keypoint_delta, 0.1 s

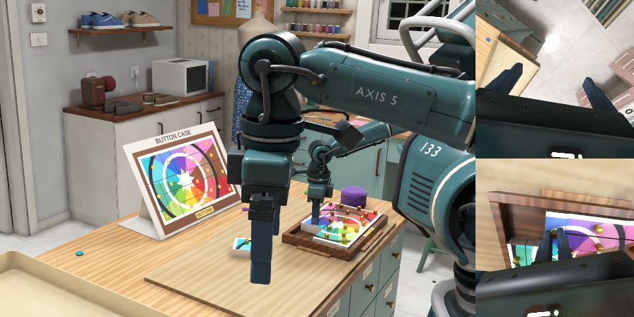R 245 648 1498, 0 100 0, 22 0 97, 10. L 39 279 564, 0 100 0, -14 0 -99, 110. Base. Camera 1569, 1 30 96, 100 -2 0

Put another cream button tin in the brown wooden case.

R500501501498501489503501510 L500500500 B500500500
